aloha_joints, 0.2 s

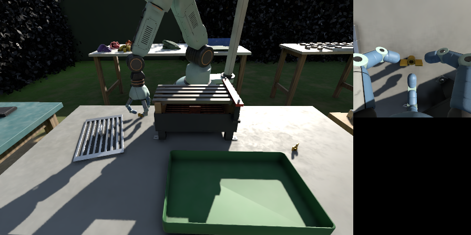R joints 57 22 125 21 28 -162, 183 -331 16, 1 1 -100, 7 100 1, 47, tips 0 -32 132, 28 16 132, -27 15 132. Torso joints 163. Base. Camera 996 -228 451, -86 8 -50, 10 99 -2
[1.004, 0.388, 2.189, 0.370, 0.489, -2.827, 0.33, 0.000, -0.032, 0.132, 0.028, 0.016, 0.132, -0.027, 0.015, 0.132, 0.163, 0.000, 0.000, 0.000]

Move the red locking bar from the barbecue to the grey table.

[1.018, 0.308, 2.178, 0.319, 0.577, -2.781, 0.33, 0.000, -0.032, 0.133, 0.028, 0.016, 0.132, -0.027, 0.015, 0.132, 0.163, 0.000, 0.000, 0.000]
